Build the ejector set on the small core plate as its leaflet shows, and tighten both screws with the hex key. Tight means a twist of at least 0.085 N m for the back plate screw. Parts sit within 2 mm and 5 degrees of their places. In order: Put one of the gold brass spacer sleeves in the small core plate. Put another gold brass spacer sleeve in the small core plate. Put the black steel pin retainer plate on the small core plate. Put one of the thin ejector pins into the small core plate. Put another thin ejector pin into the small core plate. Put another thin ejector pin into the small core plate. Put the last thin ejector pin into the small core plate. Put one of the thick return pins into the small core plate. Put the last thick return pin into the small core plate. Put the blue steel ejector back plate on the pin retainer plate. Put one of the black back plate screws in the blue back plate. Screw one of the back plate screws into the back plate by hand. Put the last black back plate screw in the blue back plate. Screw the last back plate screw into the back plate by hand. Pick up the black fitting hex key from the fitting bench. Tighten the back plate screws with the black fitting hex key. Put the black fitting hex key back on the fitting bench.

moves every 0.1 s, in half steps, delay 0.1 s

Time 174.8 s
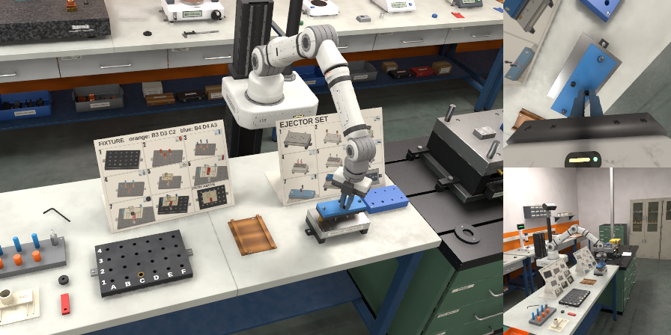C539 R599758532500600500573500432009e567651605

R500498500500614500500
R500498500500614500500
R500498500499616502500
R500498500499616502500
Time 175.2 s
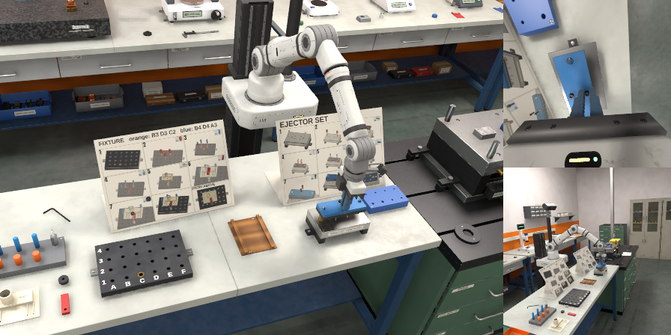C539 R599758532500600500500500400009e567651605

R500498500500616500500
R500498500500616500500
R500498500500616500500
R500498500500614500500
